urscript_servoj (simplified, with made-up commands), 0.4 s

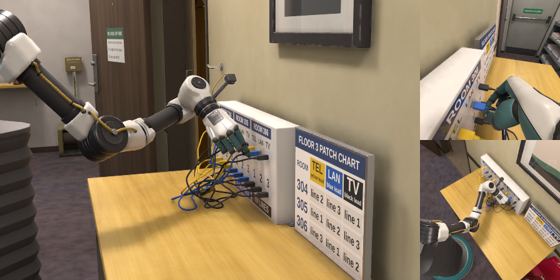R joints 26 28 76 -24 -104 132, 443 -587 170, 35 -42 -84, -76 -65 1, 0, tips 14 36 124, 16 57 125, 6 44 74, -10 40 66, -22 39 59. Torso joints 444. Base. Camera -886 -1275 496, 84 51 -19, 51 -86 -2
servoj([0.4520, 0.4926, 1.3224, -0.4201, -1.8130, 2.2984])
rq_move(255)
set_thumb([0.014, 0.036, 0.124])
set_index([0.016, 0.057, 0.125])
set_middle([0.006, 0.044, 0.074])
set_ring([-0.010, 0.040, 0.066])
set_little([-0.022, 0.039, 0.059])
set_torso([0.444])
set_base([0.000, 0.000, 0.0000])

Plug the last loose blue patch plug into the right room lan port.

servoj([0.5115, 0.4821, 1.2293, -0.4386, -1.7641, 2.2943])
set_thumb([0.019, 0.066, 0.110])
set_index([0.022, 0.027, 0.109])
set_middle([0.007, 0.044, 0.069])
set_ring([-0.010, 0.040, 0.060])
set_little([-0.020, 0.039, 0.056])
set_base([0.000, 0.000, -0.0003])
